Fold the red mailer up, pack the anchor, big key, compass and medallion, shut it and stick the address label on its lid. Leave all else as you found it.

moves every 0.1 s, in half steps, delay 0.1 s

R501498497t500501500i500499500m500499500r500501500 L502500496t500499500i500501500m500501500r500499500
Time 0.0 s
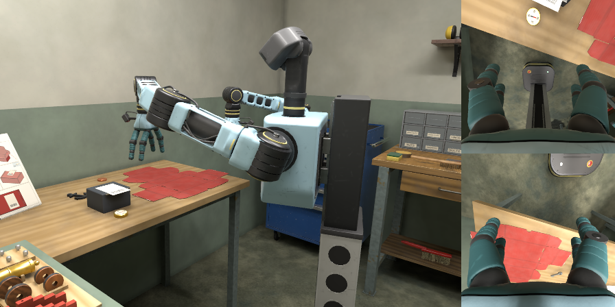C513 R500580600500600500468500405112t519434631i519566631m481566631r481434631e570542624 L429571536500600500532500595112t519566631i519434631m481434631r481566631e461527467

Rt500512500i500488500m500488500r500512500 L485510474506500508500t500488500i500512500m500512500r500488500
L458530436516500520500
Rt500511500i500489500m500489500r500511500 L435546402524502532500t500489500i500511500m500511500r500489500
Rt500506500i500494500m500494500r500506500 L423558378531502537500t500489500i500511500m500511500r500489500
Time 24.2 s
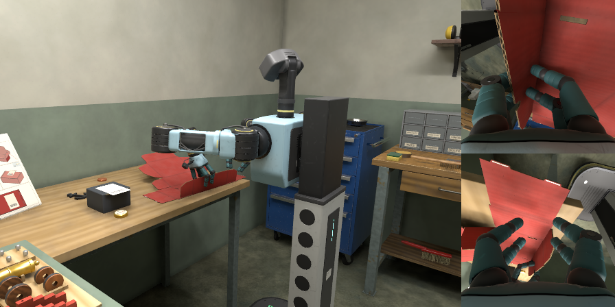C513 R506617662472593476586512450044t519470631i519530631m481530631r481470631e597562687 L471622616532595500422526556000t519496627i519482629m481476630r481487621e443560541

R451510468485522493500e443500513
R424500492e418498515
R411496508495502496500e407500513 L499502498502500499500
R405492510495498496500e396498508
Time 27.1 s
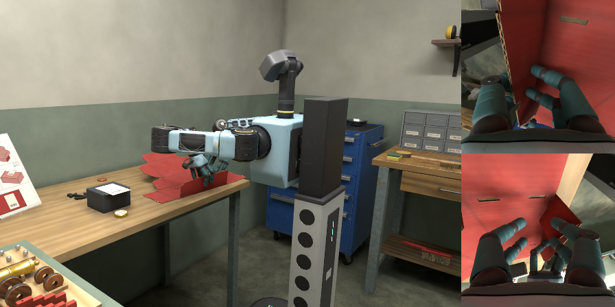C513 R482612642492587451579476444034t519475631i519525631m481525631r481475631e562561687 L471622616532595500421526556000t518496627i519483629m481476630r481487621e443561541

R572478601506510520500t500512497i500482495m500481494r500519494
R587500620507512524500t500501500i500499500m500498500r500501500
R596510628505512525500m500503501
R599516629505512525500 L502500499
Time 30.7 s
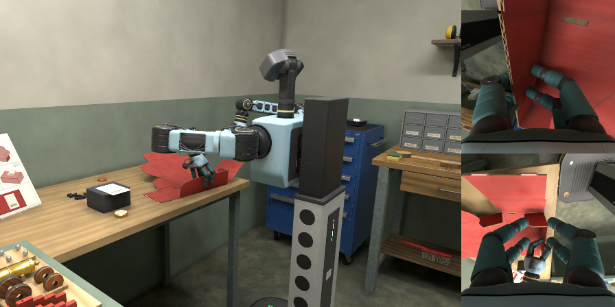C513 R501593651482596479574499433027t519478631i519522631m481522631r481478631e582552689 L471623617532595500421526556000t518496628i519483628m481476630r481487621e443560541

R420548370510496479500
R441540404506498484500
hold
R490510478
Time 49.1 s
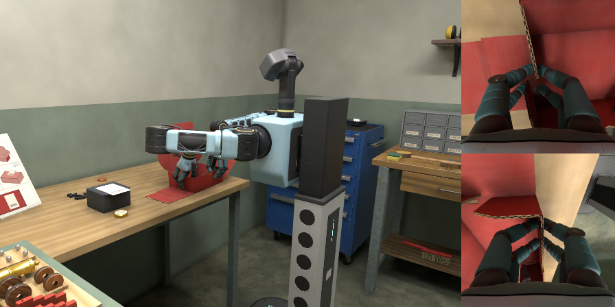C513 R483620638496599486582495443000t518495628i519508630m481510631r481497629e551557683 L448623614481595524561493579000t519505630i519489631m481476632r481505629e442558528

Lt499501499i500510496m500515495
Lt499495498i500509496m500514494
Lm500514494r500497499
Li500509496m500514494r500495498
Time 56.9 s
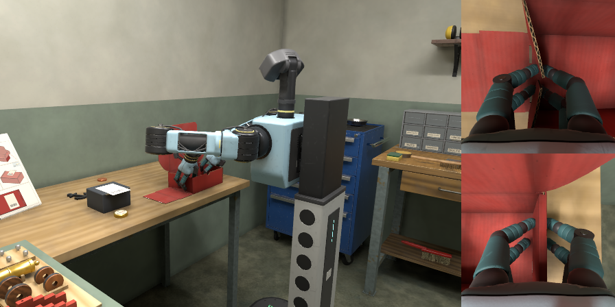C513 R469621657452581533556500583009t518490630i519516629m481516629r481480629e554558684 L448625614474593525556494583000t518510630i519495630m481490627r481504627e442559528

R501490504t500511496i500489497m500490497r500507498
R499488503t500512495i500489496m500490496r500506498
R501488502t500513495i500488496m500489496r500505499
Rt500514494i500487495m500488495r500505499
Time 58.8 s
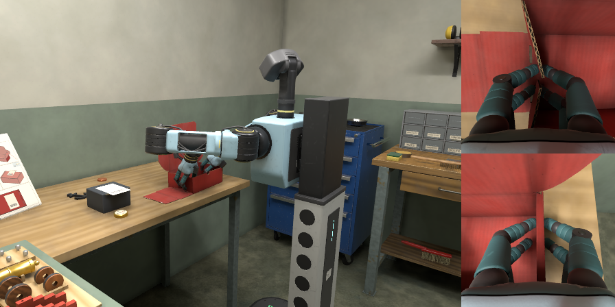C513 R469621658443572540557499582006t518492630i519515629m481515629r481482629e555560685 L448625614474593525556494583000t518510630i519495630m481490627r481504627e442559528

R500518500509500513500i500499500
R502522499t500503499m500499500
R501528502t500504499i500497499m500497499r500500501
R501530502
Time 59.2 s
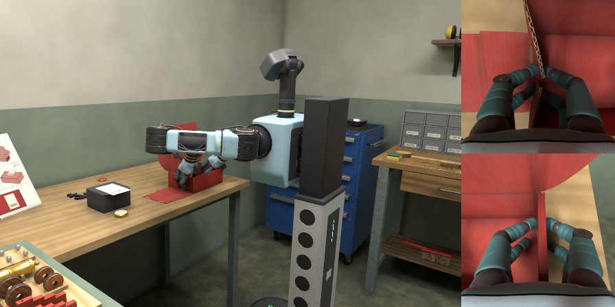C513 R469622658441569541557499582006t519493630i519516630m481516629r481479630e554560684 L448625614474593525556494583000t518510630i519495630m481490627r481504627e442559528

Rm500497499
Rm500497500
Ri500496499
Rm500496499
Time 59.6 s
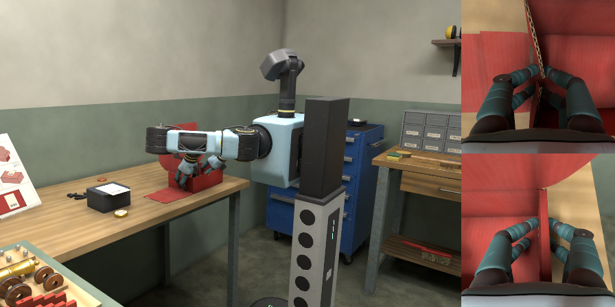C513 R469623657442570542557498582007t519495629i519518630m481518630r481479630e553560684 L448625613474593525556493583000t518510630i519495630m481490627r481504627e442559528

Rt500501500
hold
R501520509
R502522511
R502524511
R504526509
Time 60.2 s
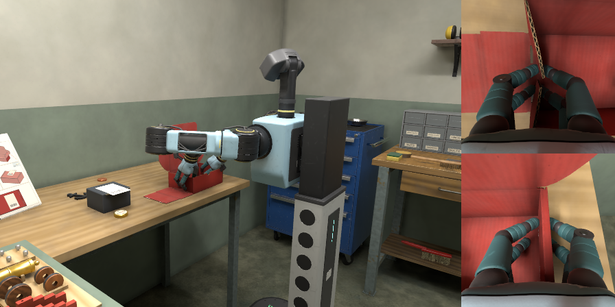C513 R469623657443570543558498581007t519495630i519518630m481518630r481479630e553561683 L448625613474593525556493583000t518510630i519495630m481490627r481504627e442559528

hold
hold
R502522511
Rr500499500
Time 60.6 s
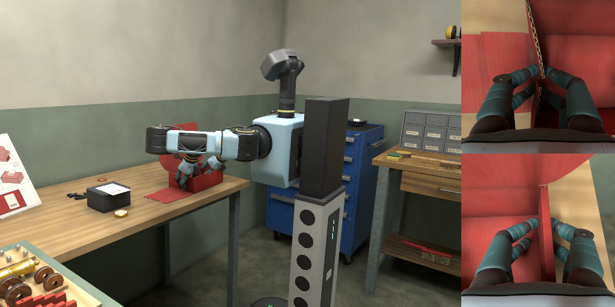C513 R469624657443570543559497581007t519495630i519518630m481519630r481480630e552561683 L448625613474593525556493583000t518510630i519495630m481490627r481504627e442559528

hold
Rt500503498i500491497m500491497r500503499 Lt500495498i500506498m500510496r500498500
R502520511t500511494i500479491m500479491r500516494 Lt500498499i500502499m500503499r500499500
R502518511t500519488i500467482m500467482r500529486 Lt500501500i500499500m500499500r500501500
R501514509t500521486i500464478m500464478r500529484 Lt500503500i500497500m500496500r500502499
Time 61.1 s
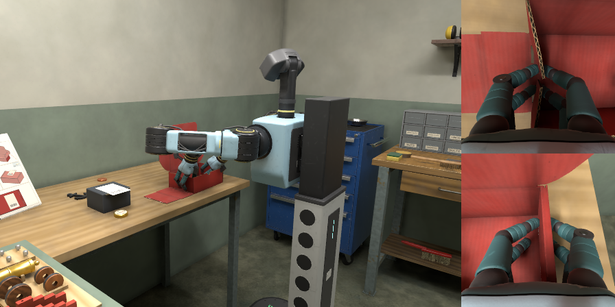C513 R469624657444570544559497580004t519497629i519517630m481517630r481487627e552561683 L448625613474593525556493583000t518510630i519494630m481491627r481506628e442559528

R502512506500492510500m500465479r500517490 Lt500505500i500495500m500494501r500503499
R502510506497492509500t500520487r500512493 Lt500519500i500477500m500477503r500520502
R501508504 L498502504t500521501i500473501m500465504r500531503
R501506504 L499496503i500479500m500460503r500532502
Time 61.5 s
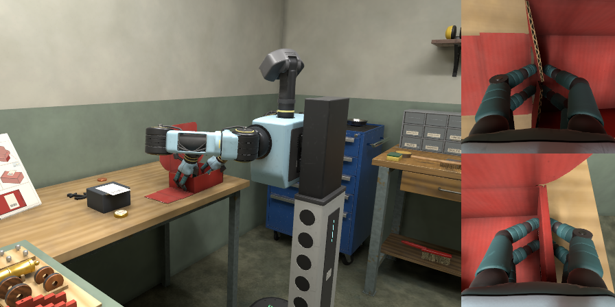C513 R469624657444570545559496580002t519497629i519515630m481516630r481497623e552561683 L448626613474593525556493583014t518518630i519487630m481488626r481511628e442559528

R501504504 L498488501t501507500i500489500m500460501r500517501
L497474499m500464499r500503501
R501502504 L497458499m500474498r500497501
L500436500
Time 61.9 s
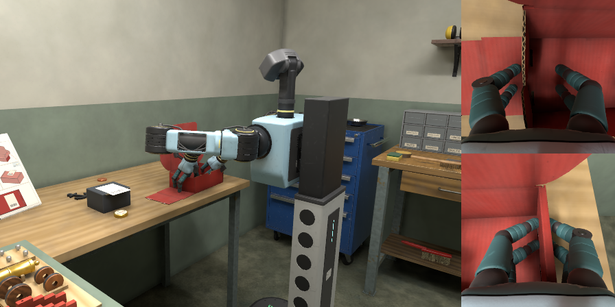C513 R469624657443570544559497581002t519496629i519515630m481515630r481496623e552561683 L448624614474593524556494583051t519533631i519467631m481451629r481538630e442558528

Ri500466479m500468480r500514492 L500420500m500503501r500498500
L500410500m500519503
L500412500m500525503
R500504500499500503500 L502434499m500521502
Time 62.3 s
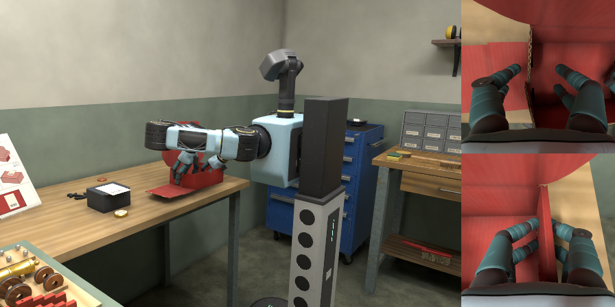C513 R469624658441569542557499582002t519496629i519515630m481514629r481495624e554561684 L448613614474593525556494583051t519534631i519466631m481445629r481535631e442554527

hold
hold
hold
hold
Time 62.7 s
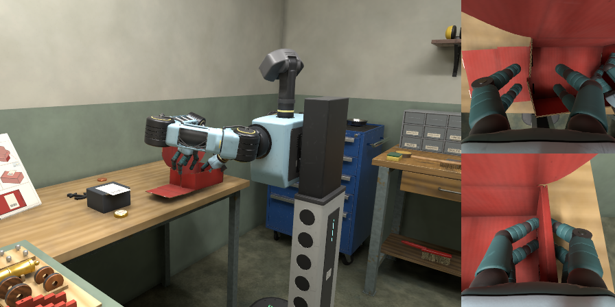C513 R469624658441569541557499582002t519496629i519515630m481514629r481495624e554561684 L448604614474593525556494583051t519534631i519466631m481465631r481535631e442551527

hold
hold
Rm500469481r500515491 L500502500
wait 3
R512502504506498501500 L495504475504470481500
R525504507509496499500 L489508449507440461500e501510448
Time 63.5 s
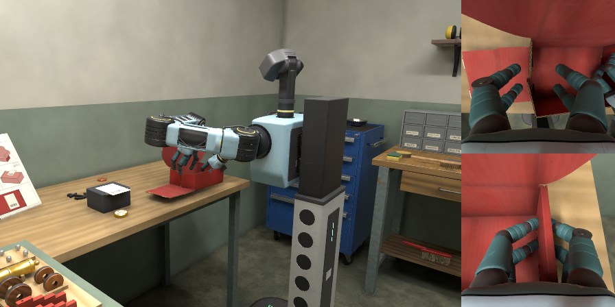C513 R469624658441569541557499582002t519496629i519515630m481514629r481495624e554561684 L448605614474593525556494583051t519534631i519466631m481466631r481535631e442551527

R536504509512496496500 L485510425512414443500
R538504510512494496500 L485510415512404436500
R536504509511494498500 L484510414512402433500
R528504510509496499500 L484512414511402432500
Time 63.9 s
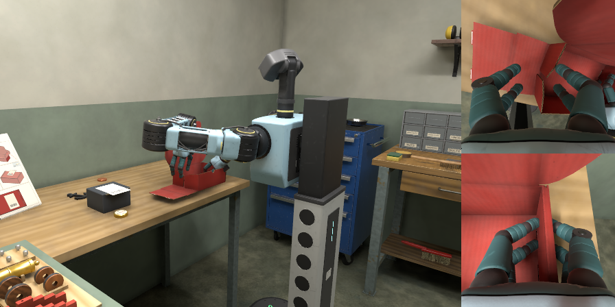C513 R473624659442569543554493584002t519497628i519515630m481513629r481495624e558560686 L446606603492597523511478597051t519534631i519466631m481466631r481535631e443554512

R521504505r500516490 L484514414511402434500
R512504504506498501500 L483514412511402434500
R508504502 L483514412511402434500
L483516412511406434500
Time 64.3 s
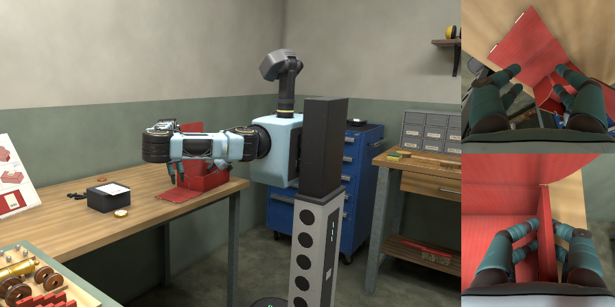C513 R476624660442568545553490584002t519497628i519515630m481513629r481495624e559560686 L443608591511595529459478588051t519534631i519466631m481466631r481535631e447558499

R507504503498500504500 L480526412514418439500
R505504504496500505500 L477542414517434447500
R506502505491500508500 L471562416522458458500
R506502505488498511500 L468574422524476471500
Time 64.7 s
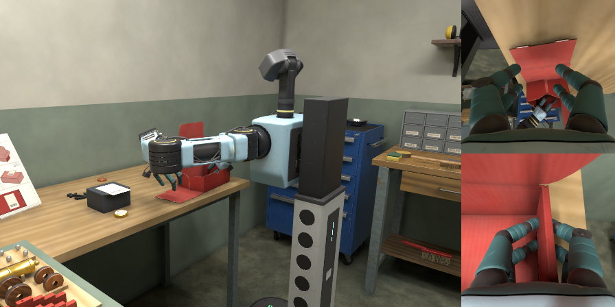C513 R476624660442569544554491584002t519497628i519515630m481513629r481495624e560560686 L440613576527584547416496555051t519534631i519466631m481466631r481535631e459562480

R507502507485498513500 L474570445522490482500
R506502508482500512500 L489558474515496490500
R506502508484500511500 L509536513
R505504507487500509500 L529520548
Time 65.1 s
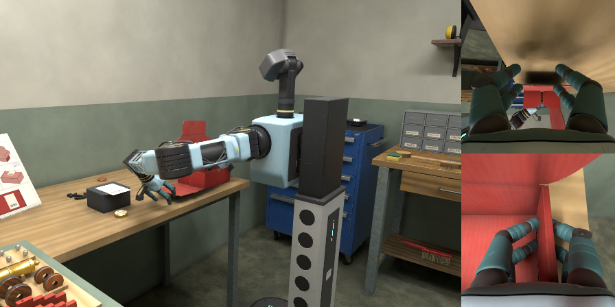C513 R477624661439569539554500584002t519497628i519515630m481513629r481495624e564561688 L436622568532575558412500548051t519534631i519466631m481466631r481535631e462563477

R504502502496500505500 L545508579
R502504499507498500500 L555502598497500502500e457506547
R499504496518498495500 L553496612489500505500t500501501e447502564
R498504494525498490500e450492488 L543486616484500511500i500500501e440494578
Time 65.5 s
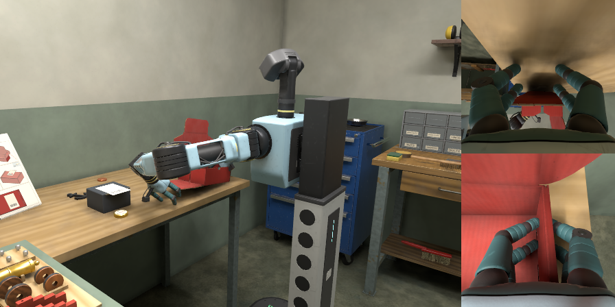C513 R477624661437569536554505584002t519497628i519515630m481513629r481495624e567561688 L441624577532575558412500548051t519533630i519466631m481466631r481535631e459564480

R497504492526500489500t499520487m500471482r500517489 L529476609484490526500
R498504494522500490500 L516464594492480542500
R499504496517500493500 L513460571505468560500
R499504496514500495500 L515458557517462571500
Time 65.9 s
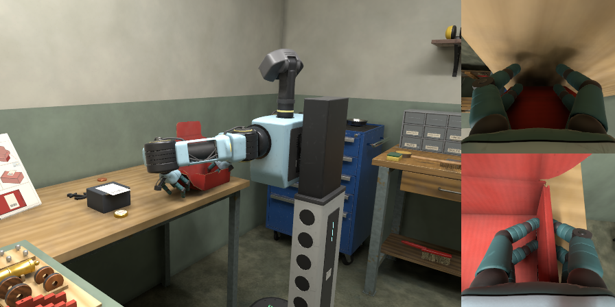C513 R476624660442568545553490584002t519497628i519515630m481513629r481495623e559559686 L446622595517583553410491543052t519534631i519466631m481466631r481535631e450562493

L523456547529464577500
L530454540537470574500
L527462528531482556500
L519474516522490531500
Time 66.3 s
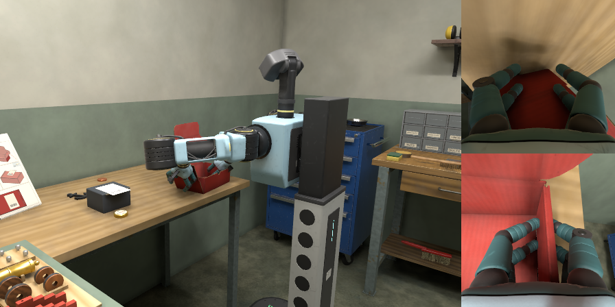C513 R476624660444568547553485584002t519497628i519516630m481513629r481494623e557559685 L448616602475574562416452523052t519534632i519466631m481466631r481534631e449563494

hold
hold
Ri500465478m500471483r500517490
Lm500501499
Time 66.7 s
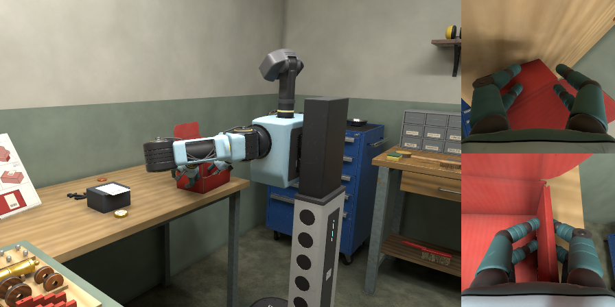C513 R476624660444568547553485584002t519497628i519516630m481513629r481494623e557559685 L449613604467567566420443518052t519534632i519466631m481465631r481534631e449564494

R502504499504500502500 L502494506495512513500
R501504497507500500500 L503488515485534537500
L506482523478556559500m500501500
R501504497509500499500 L508480526474572571500
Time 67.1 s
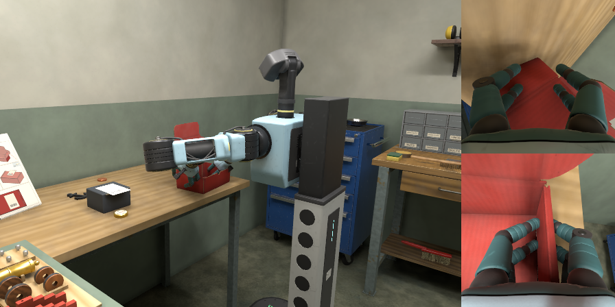C513 R476624660444568548552484584002t519497628i519516630m481513629r481494623e557559685 L449612605466566567428436527052t519534632i519466631m481466630r481534631e449563495

L511482524473580574500e492478513
L515486521474586571500
R501504497507502500500 L522492519473590567500m500499501
L525496519474592564500
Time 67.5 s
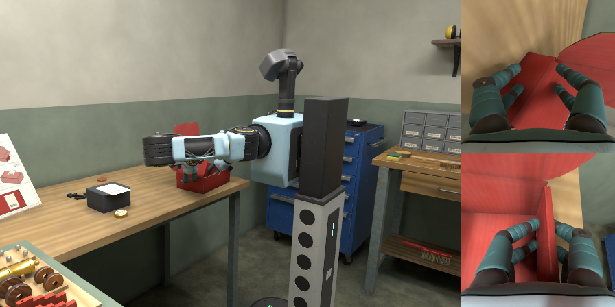C513 R476624660444567548552483584002t519497628i519516630m481512629r481494623e556559685 L451610609470563572477423559052t519534632i519466631m481467631r481535631e448560497

L527500518473594563500r500498501e496466515
L527500518473594563500e493458522
L525502519469586558500e488448540
L519506521462568548500r500497500e483442560
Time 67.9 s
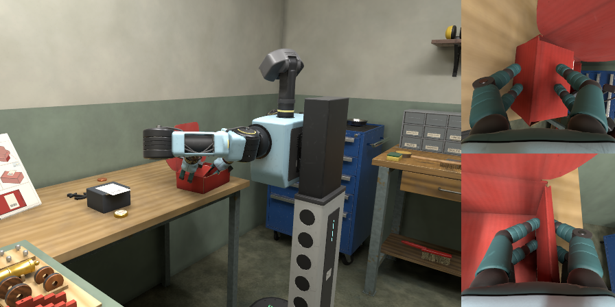C513 R476624660444567549552482584002t519497628i519516630m481512629r481494623e556559685 L456610612487567573541437566052t519534632i519466631m481466631r481535632e447554500

Rt499519488i500464477m500473484r500519489 L514510517465546537500e484448565
L508508512474526523500
hold
Lr500498500
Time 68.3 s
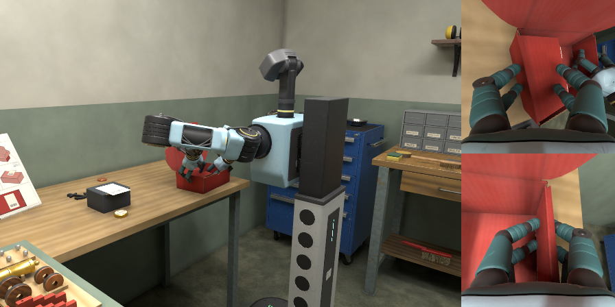C513 R476624660444567549552482584002t519497628i519516630m481512629r481494623e555559685 L458611615490576565563454563052t519534632i519466631m481466631r481534631e445548507

hold
hold
hold
hold
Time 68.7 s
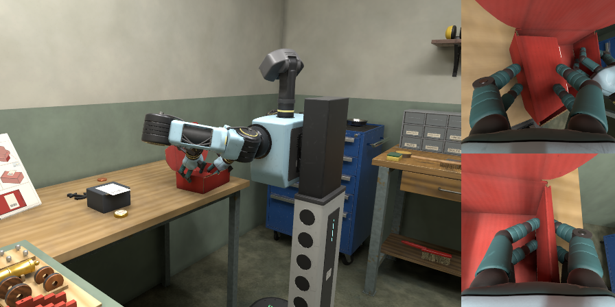C513 R476624660444567549552482584002t519497628i519516630m481512629r481494623e555559685 L458611615490576564564456563052t519534632i519466631m481466631r481534631e445547509

L498504501492494506500t500495500i500505500m500505500r500494500
L496506505485488513500r500495500
L496508508479484519500t500495500i500505500m500505500r500495500
L494508509476482521500t500494500i500506500m500506500r500500499
L494508509476482521500t500494500i500502500m500506500
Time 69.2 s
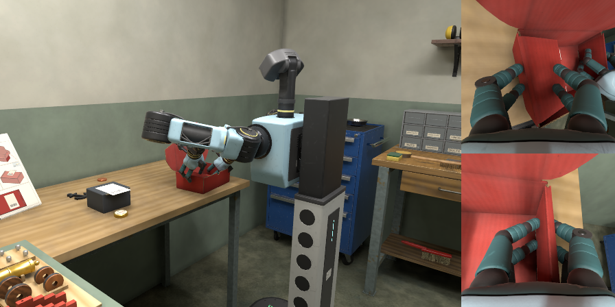C513 R476624660444567549552482584002t519497628i519516630m481512629r481494623e555559685 L457612615483579558563463568044t519530632i519470632m481470632r481533631e444545513

L493510507476482521500t500494500i500500499m500500499
L492512506478482520500t500494499
L491514504480482521500t500494500r500500501
L489516502482484520500t500494500e508482568
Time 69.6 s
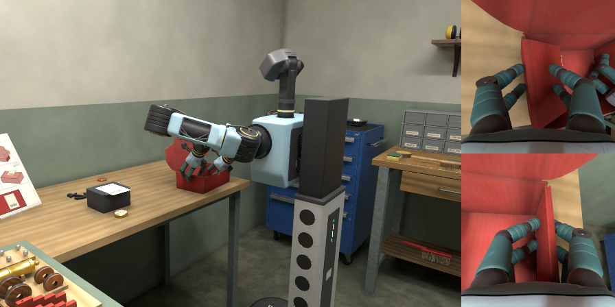C513 R476624660444567549552482584002t519497628i519516630m481512629r481494623e555559685 L456613616470584546559479578035t519522631i519471631m481472631r481535630e444542525

L489518502484484519500t500495500
L488518501484486516500t500494500r500499500
L488520501486488515500t500494500r500499500
L487522499489490512500t500499500
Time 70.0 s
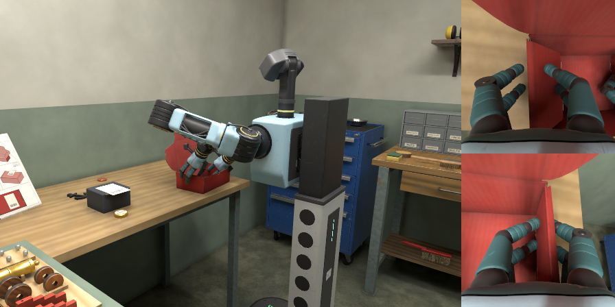C513 R476624660444567549552482583002t519497628i519516630m481512629r481494623e555559685 L454616616457584534553493585028t519515631i519471631m481471631r481537631e446539537

L487524499494492512500t500495498i500509499m500509499r500491499
L486526497
L488526496499498506500t500495498
L489524495i500503499m500503499
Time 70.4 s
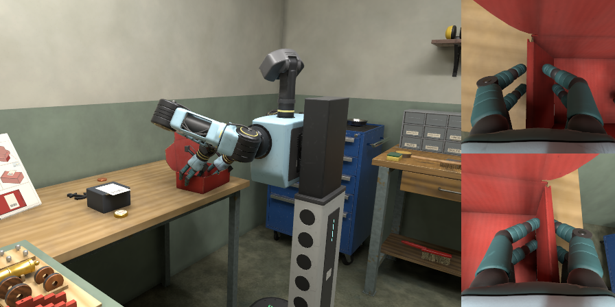C513 R476624660444567549552482583002t519497628i519516630m481512629r481493623e555559685 L452619617451582529550499587020t519513631i519476630m481476630r481531631e446540540

L491518497502500503500i500502499m500502499r500498499
Rt500519489i500464476m500474485r500520488 L492510496t500496498i500503499m500503499r500497499
Lt500492498i500507499m500507499r500493499
L495500496t500491498i500508499m500508499r500492499
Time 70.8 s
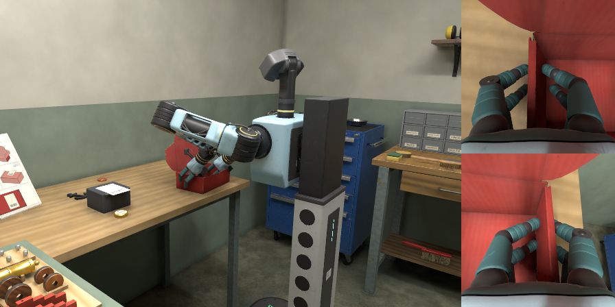C513 R476624660445567549552482583002t519497628i519516630m481512629r481493623e555559684 L451622617449581529550500587016t519512630i519480629m481480629r481527630e446542541

L497494495t500490497i500507498m500507498r500492499
L495492496t500489496i500508497m500507497r500494498
L496490498t500488495i500509497m500508497r500495499
L498490497500498500500t500487495m500509497r500495499
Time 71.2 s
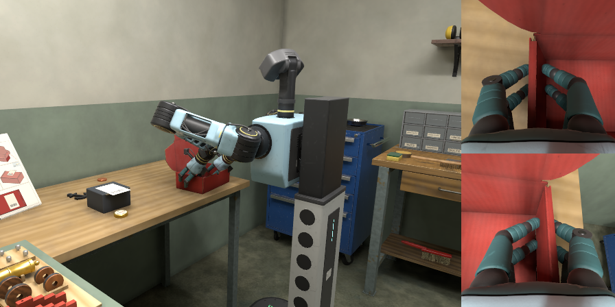C513 R476624659445567549552482583002t519497628i519516630m481512629r481493623e555559684 L450621616449581530550500586013t519512630i519483629m481483629r481519629e446541541

L501488497t500486494i500510496m500510496r500495498
Li500512495m500511496r500494498
Lt500485493i500513495m500512495r500494498
Li500514494m500514494r500493498
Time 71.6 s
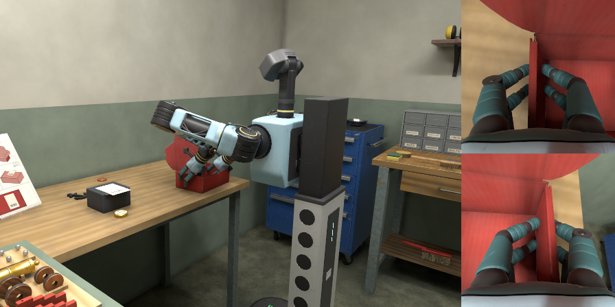C513 R476624659444567549552482583002t519497628i519516630m481512629r481493623e555559684 L450620616449581529550500587011t519511630i519484629m481484629r481517628e446541540

L499496498t500484493i500515494m500515494r500493498
Lt500484492i500516493m500515493r500493497
Lt500483492m500516493
Li500517492m500517492r500494498
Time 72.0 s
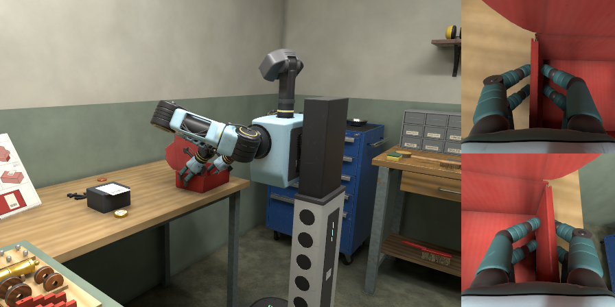C513 R476624659444567549552482583002t519497628i519516630m481511629r481493623e555559685 L450620616449581529550500587007t518509629i519486629m481485628r481513627e446541540

L502496499t500483491i500517491m500518491
L502494499i500517491r500493497
Lt500484491i500517491m500518491r500493497
Rt499518489i500463475m501475486r500519489 L503494501t500483490i500518490m500519490r500493496
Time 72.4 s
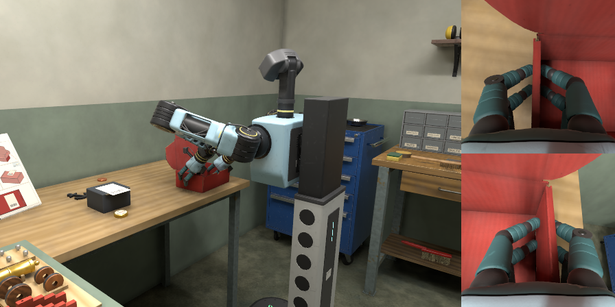C513 R476624659444567549552482583002t519497628i519516630m481511629r481493623e555559685 L450620616449581529550500587003t518507629i519488628m481487628r481508625e446541540

Lt500482490i500519490m500520490r500492496
Rr500520488 Li500520489m500521489r500491496
Rr501521487 Lt501481489i500521488m500522488r500491495
Lt501480488i500522487m500523487r500490494
Rm501476486r501520488 Li500523486m500524486r500489493
Lt500479487i500524486m500525485r500488493
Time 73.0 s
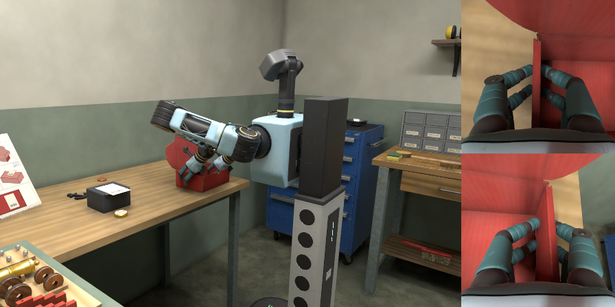C513 R476624660444567549552482584002t519497628i519516630m481511629r481493623e555559685 L450620616449581529550500587003t519507629i519488628m481487628r481507625e446541540

hold
Lt500480488i500523487m500524486r500489494
Rm501476486r501521487 L502496499t500485492i500515492m500516492r500497498
L502496499501498502500t500490495i500509496m500510496r500504501
L502496499503498505500t500493497i500504499m500505498r500508503
Rm501476486r501520488 L502498499506498508500t500494498i500501500m500502500r500510504
L502504499509500513500t500495498i500499500m499500500r500510503
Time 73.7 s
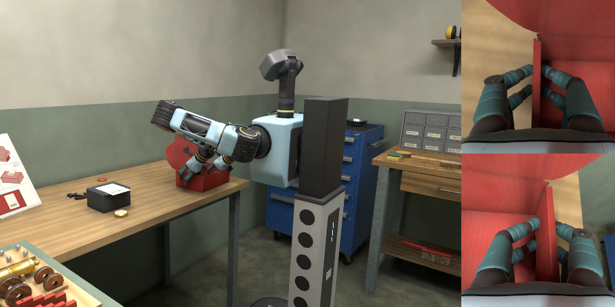C513 R476624660444567549552482583002t519497628i519516630m481511629r481493623e555559685 L450619616447580530550501587005t518508629i519486629m481486628r481514627e446541541

L502510499511500516500t500496498i500498500m500499500r500508502
Rm501476486r501521487 L501516497512500521500t500497499i500498500m500499500r500506501
L502518499512498521500t500494499i499502500m499503500r500501501
L502520499511498519500m499503500
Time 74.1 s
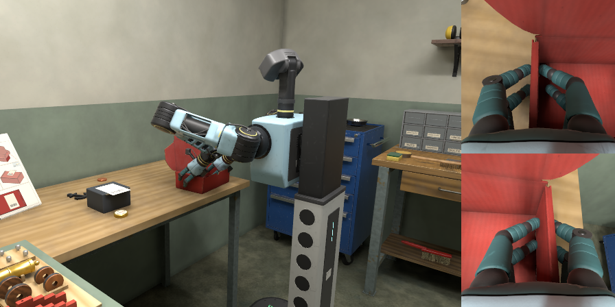C513 R476624659445567550552481583002t519497628i519516630m481511629r481493623e554559684 L450621616440572534550500587007t518507629i519484629m481484629r481521629e446542543

R503504501503500501500 L502520499507500514500t501496499i499502500m499502500r500500501
L502524499506500508500
L501528497t500497499r500501500
L499530496m500502500
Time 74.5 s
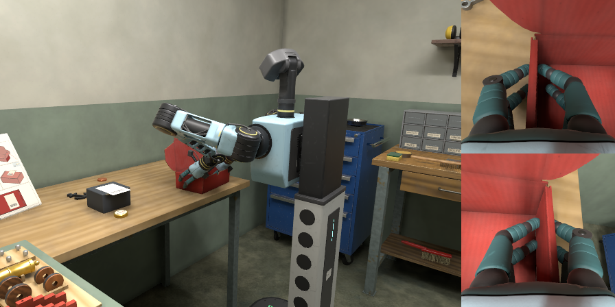C513 R476624659445567550553481583002t519497628i519516630m481511629r481493623e554559684 L450622617437569536550500587006t519506630i519483630m481483630r481521630e446544545

L497526495
Li500503499
hold
hold
R498500501t499511494i501475487m501485493r501513493 L494510495t500499500i500502499m500502499
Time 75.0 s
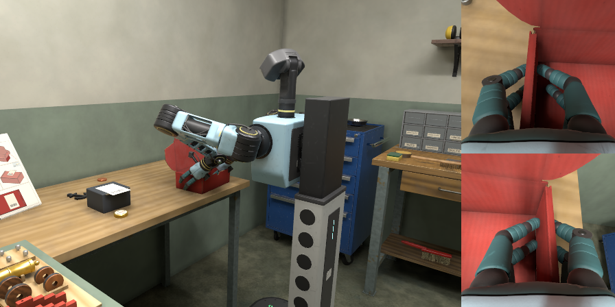C513 R476624659445567550553481583003t519497628i519516630m481512629r481493623e554559684 L451624617436569533547501588007t519505629i519482630m481481631r481521629e447545547

R498498501t500502499i500496498m500497499r500502499 L494504495t500499500i500501500m500501500e499498496
R498494501t500498500i500502500m500502500r500498500 L494498495t500502500i500498500m500498500r500502500
R501492502t500497500i500504500m500504500r500497501 L494494495t500504500i500496500m500496500r500504500
R501490502t500489500i500507500m500507500r500492502 L494492495t500510500i500494500m500494500r500505500
R503488501t500485502i500507501m500509501r500485506 L495490493t500514501m500496500r500502501
